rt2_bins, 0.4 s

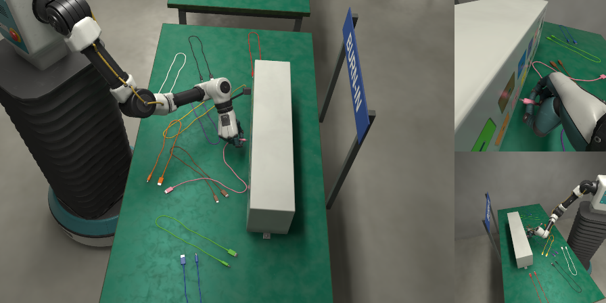R 283 -638 40, 24 -40 -89, -85 -52 0, 0, tips 18 37 104, 19 57 108, 7 45 63, -10 43 56, -22 42 51. Base. Camera -530 -1156 1344, 47 34 -82, 62 -79 3

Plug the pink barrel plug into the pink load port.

0 132 123 128 127 127 128 255 128 128 128 128 128 128 128 128 128 128 128 128 128 128 128 128 128 128
